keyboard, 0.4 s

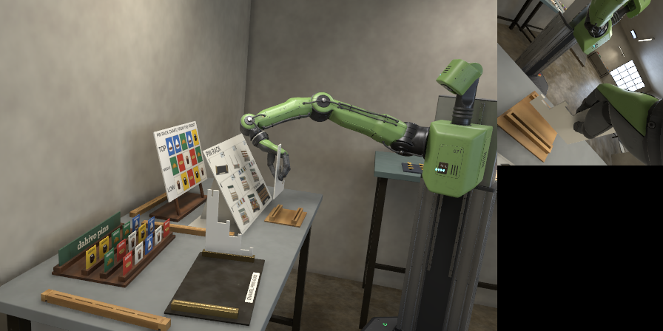R 133 396 1508, 6 93 -37, 96 -15 -22, 0, tips 16 41 123, 22 56 126, 4 56 125, -12 58 122. Base. Camera 552, 2 23 97, 100 -7 0

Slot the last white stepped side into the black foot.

> r15 l1
